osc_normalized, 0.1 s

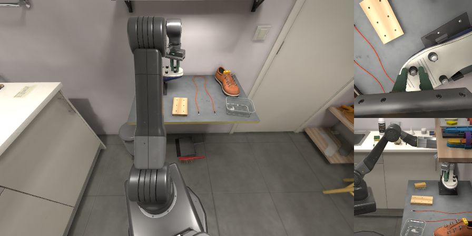R 642 -303 171, 0 0 -100, 70 71 0, 25. Camera -95 -30 608, 61 -24 -75, -36 -93 0

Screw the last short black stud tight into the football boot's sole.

[-0.001, 0.003, 0.000, 0.000, 0.000, 0.005, 1.00]
